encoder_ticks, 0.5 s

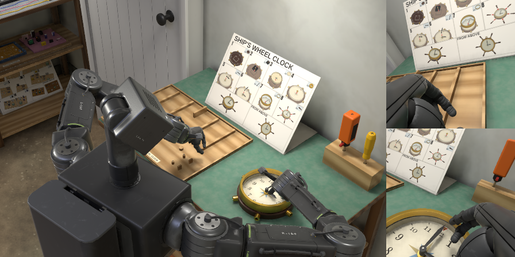R joints 79 56 -97 113 41 -40 91, 544 -139 882, 7 46 -88, 100 -6 4, 50, tips 12 13 104, 20 88 105, 5 64 105, -8 34 55, -18 33 50. L joints 97 46 -120 114 32 -57 122, 557 155 878, 20 -29 -94, -92 -37 -8, 9, tips 13 -24 104, 13 -54 105, 5 -37 62, -9 -33 55, -17 -33 50. Torso joints 684. Base. Camera -530 -652 2054, 61 48 -63, 61 -79 -1
2942,2690,940,3330,2517,1592,3080,50,12,13,104,20,88,105,5,64,105,-8,34,55,-18,33,50,3151,2575,684,3349,2413,1396,3442,9,13,-24,104,13,-54,105,5,-37,62,-9,-33,55,-17,-33,50,684,0,0,2048

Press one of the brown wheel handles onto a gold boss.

3002,2626,885,3277,2609,1596,2942,41,12,18,104,20,88,105,5,54,105,-8,34,55,-18,33,49,3122,2692,675,3393,2344,1260,3602,12,13,-22,104,13,-57,105,5,-37,62,-9,-33,56,-17,-33,50,686,0,0,2048
